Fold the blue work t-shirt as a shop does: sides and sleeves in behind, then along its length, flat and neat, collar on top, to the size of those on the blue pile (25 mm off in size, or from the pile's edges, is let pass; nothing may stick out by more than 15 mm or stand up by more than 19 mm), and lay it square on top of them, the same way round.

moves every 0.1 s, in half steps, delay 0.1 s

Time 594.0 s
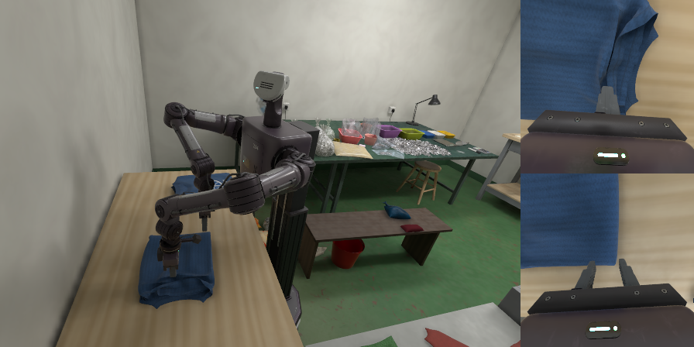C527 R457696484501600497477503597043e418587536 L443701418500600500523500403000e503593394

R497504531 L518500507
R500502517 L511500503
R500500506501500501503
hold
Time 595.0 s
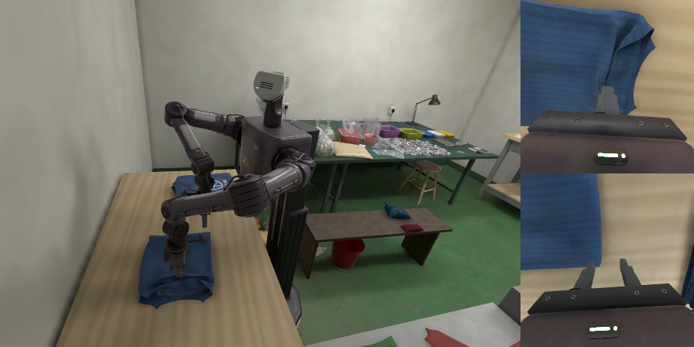C527 R456697489500600500477500597046e418587537 L447702419500600500523500403000e504593393

L500498500
R500500500
hold
L501500501
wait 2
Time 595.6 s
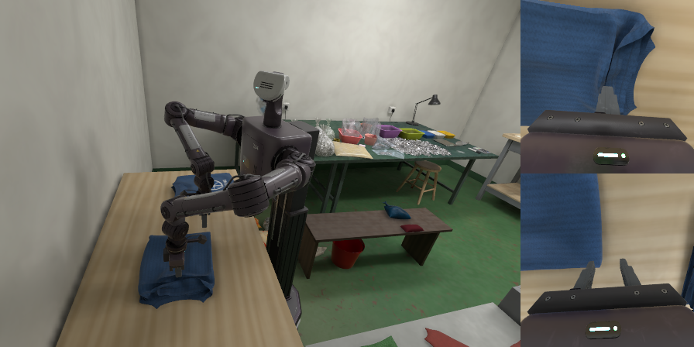C527 R456697489500600500477500597046e418587537 L446702419500600500523500403000e504593393

L501504507
L498514518
L495522524
L497526523
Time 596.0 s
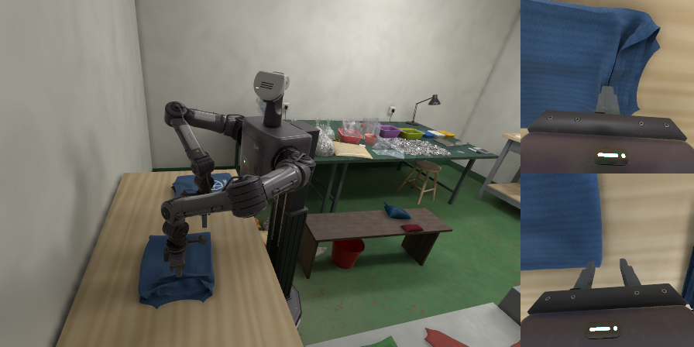C527 R456697489500600500477500597046e418587537 L446705422500600500523500403000e502595394

L498526518
L500524511
R503498500 L501520504
L501516501
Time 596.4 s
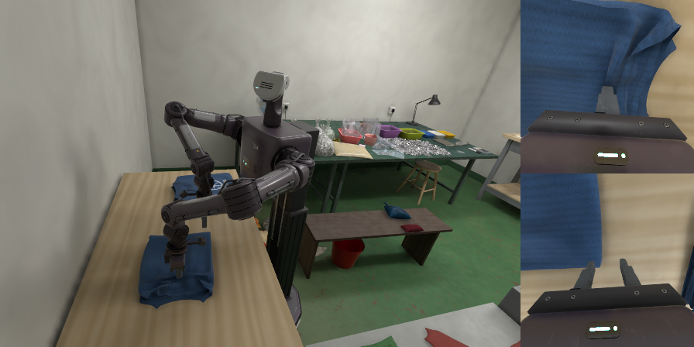C527 R456697489500600500477500597046e418587537 L445710424500600500523500403000e500598396

L501510501
L501504501500500500512
L503500497e496498504
L504500490500500500522e499494501
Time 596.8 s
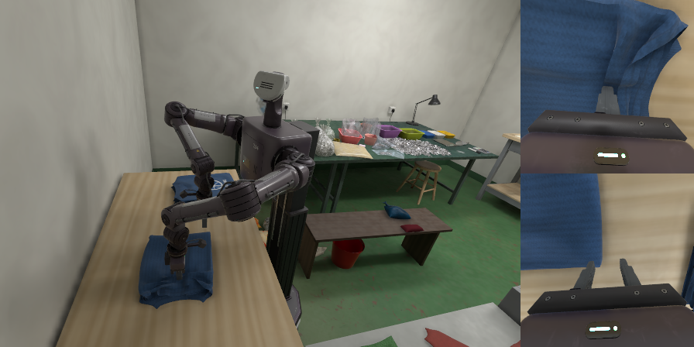C527 R456697489500600500477500597046e418587537 L445712424500600500523500403000e499599396

L504500487
L504500487499500501528
L504500490
L504498493500500500510
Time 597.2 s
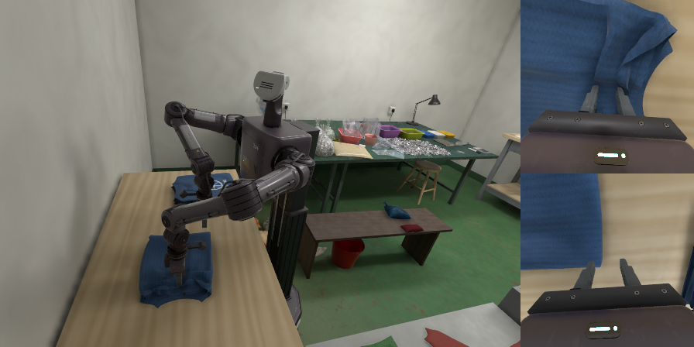C527 R456697489500600500477500597046e418587537 L446712421500600500523500403032e500598395

L504498490
L504500490500500500510
L504500490
L503500492500500500510
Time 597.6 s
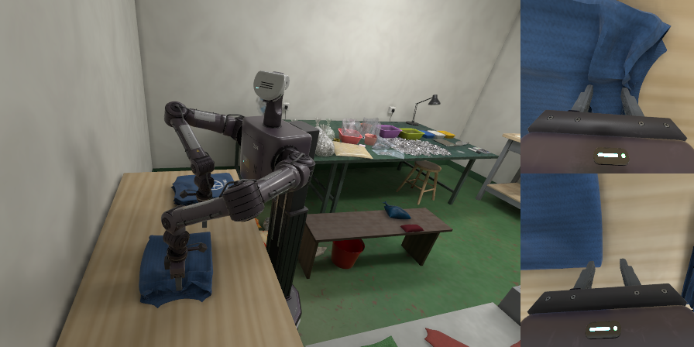C527 R456697489500600500477500597046e418587537 L446712419500600500523500403052e501598394

L504500490
L504500490500500500508
L504498490
L503498492
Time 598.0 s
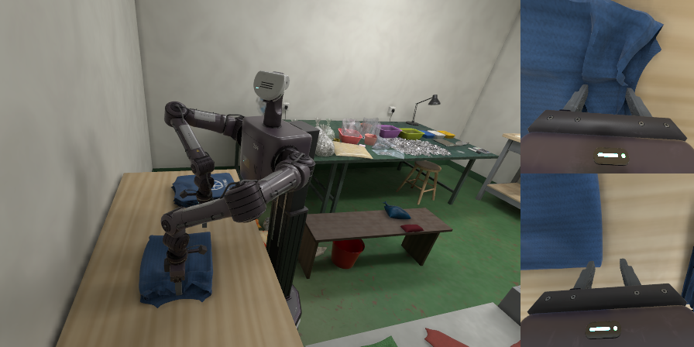C527 R456697489500600500477500597046e418587537 L447712416500600500523500403070e503598393

hold
hold
L503494500
L503486500
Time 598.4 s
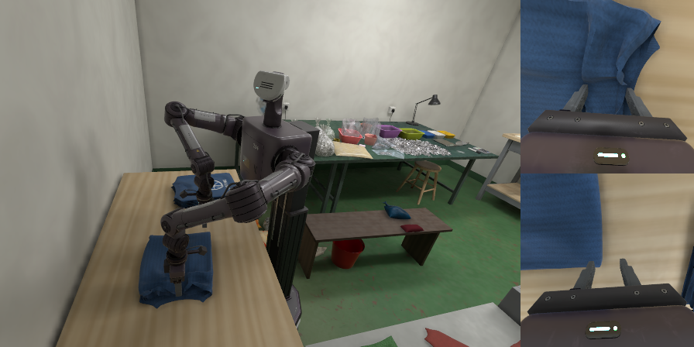C527 R456697489500600500477500597046e418587537 L447711416500600500523500403070e503597393

L500474503
L496458504
L490448513
L483444528
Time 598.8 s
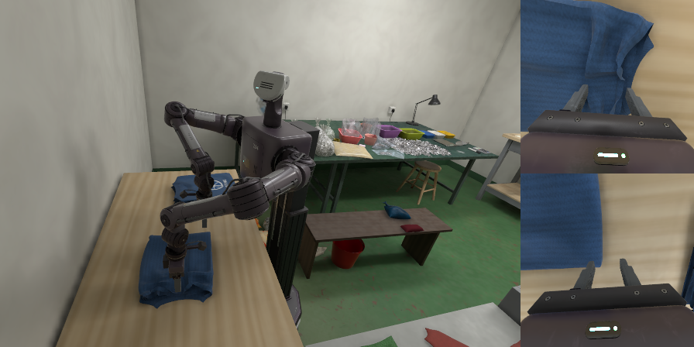C527 R456697489500600500477500597046e418587537 L446703416500600500523500403070e504593393

L484458527
L493480513
hold
hold
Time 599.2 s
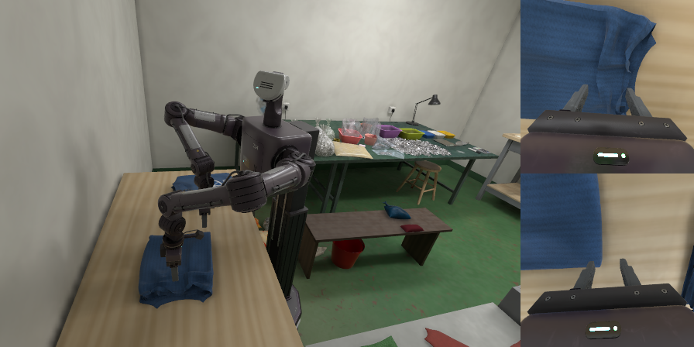C527 R456697489500600500477500597046e418587537 L444698420500600500523500403070e503591394

hold
B499501496
B495502485
B489504470
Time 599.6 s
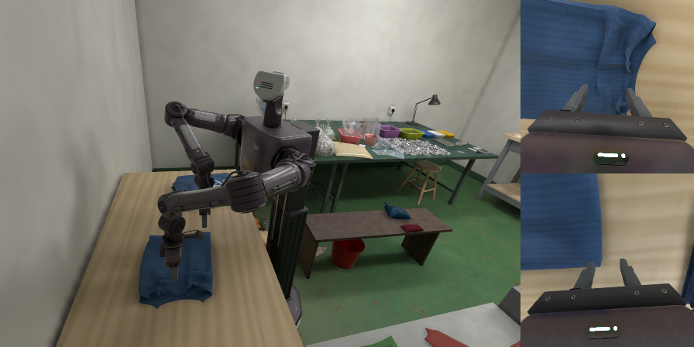C527 R457697490500600500479500598046e419587539 L443698421500600500521500402070e502591395

B484506456
B481507445
B478509436
B476510431
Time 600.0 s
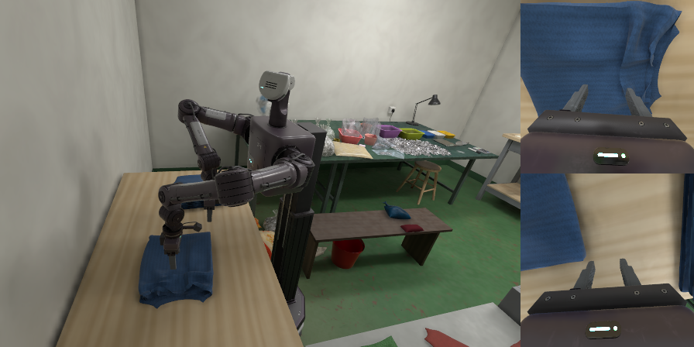C527 R463697504500600500495500600046e434587558 L438698438500600500505500400070e492591402

B476510429
B477510430
B478510434
B480509442
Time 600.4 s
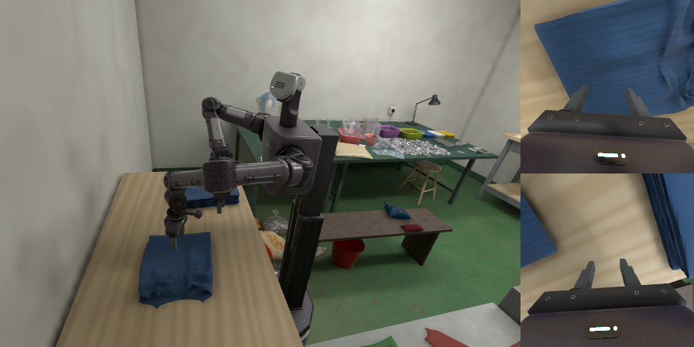C527 R474697520500600500516500599046e457587579 L436698461500600500484500401070e481591414

B483507452
B488504465
B493502479
hold
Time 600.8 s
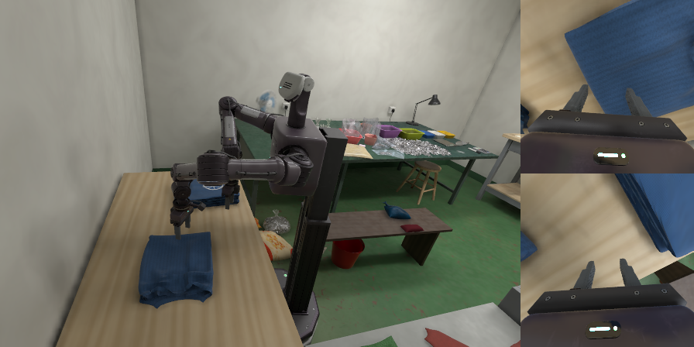C527 R482697528500600500527500596046e471587588 L437698473500600500473500404070e476591422

hold
hold
hold
hold
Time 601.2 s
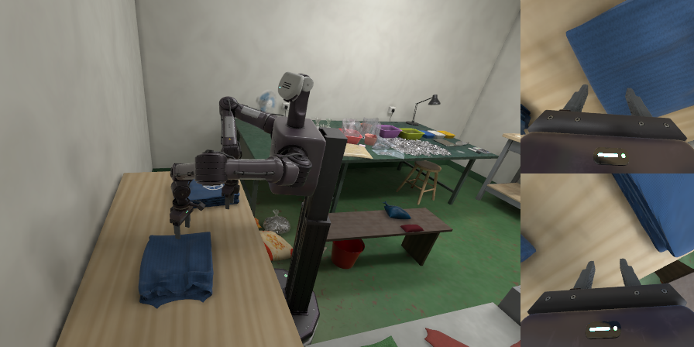C527 R481697528500600500527500596046e471587588 L436698473500600500473500404070e476591422

hold
hold
hold
R500498497500506500500 L500500500
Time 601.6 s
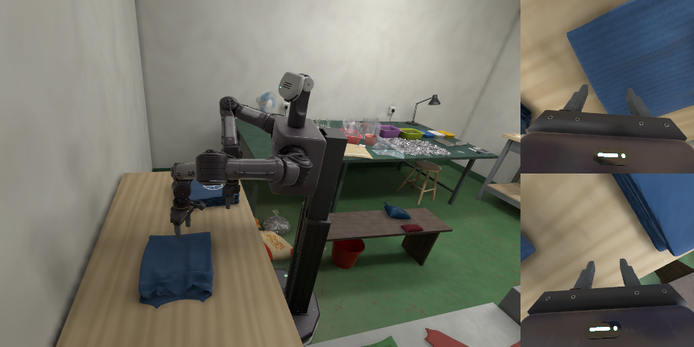C527 R482697528500600500527500596046e471587588 L437698473500600500473500404070e476591422

R499498493500514500500 L497500500500498500500
R495498489499520499500 L494498500497496500500
R493496484499526499503 L492498500497494500500
R490496481497532500500 L492500500497494500500
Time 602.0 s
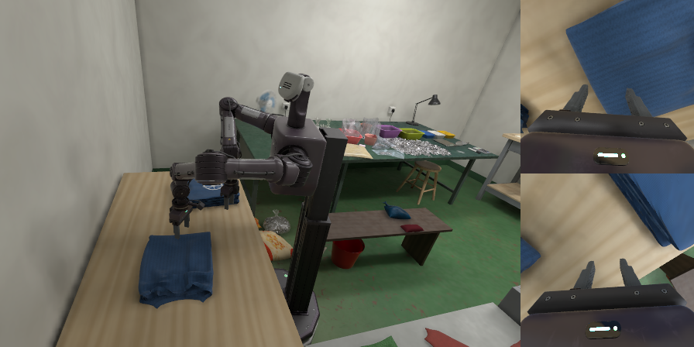C527 R480696525501600500541500591046e471588587 L435698473500600499476499403070e475591423

R490496479496534499504 L490500498497494500500
R490496479497534497500 L489500500497492500500
R489496480499536499504 L489500500499492501500
R490498479499536499500 L487500498497494503500
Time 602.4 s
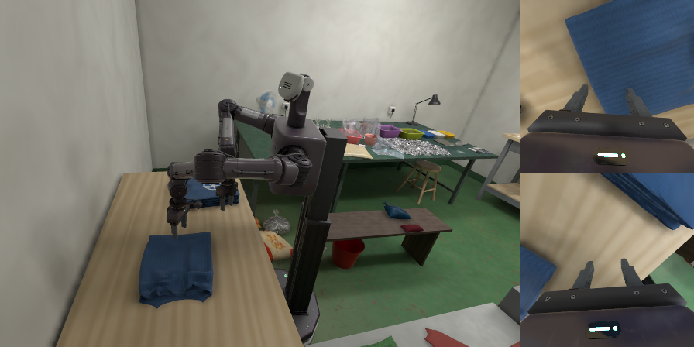C527 R478696521502600497564501577052e470590586 L432699473501600497481497402070e474592425

R491498476496534499500 L487500498496494501500
R490498479496534499500e497506491 L489500500497494500500
R488498479499536499500 L489500500497494500497
R489498477499536499500 L489500500497492500500
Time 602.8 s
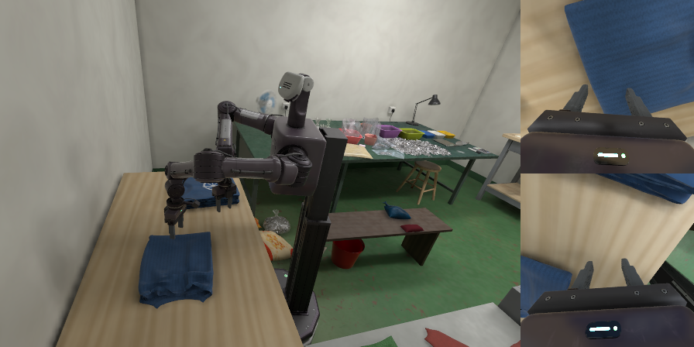C527 R475696515502600495582501557052e469592584 L429699472500600495486495401070e473592428

R491498476497536497504 L490500498497492500500
R492498477497534497500 L489500500497494500500
R489500477499534499505 L489500500496494501500
R489500477499534499500 L489500500496494501500
